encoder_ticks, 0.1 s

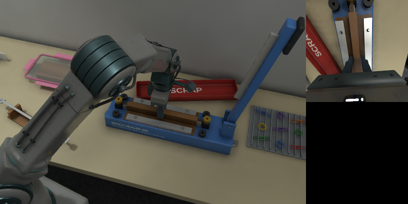R joints 49 37 39 104 -31 49 -96, 533 -175 84, 0 -1 -100, -98 -20 0, 26. Torso joints 497. Base. Camera -138 -466 951, 60 29 -75, 45 -89 2
2602,2473,2489,3232,1694,2611,951,26,497,0,0,2048

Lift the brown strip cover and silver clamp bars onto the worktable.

2599,2478,2485,3233,1690,2604,954,26,497,0,0,2048
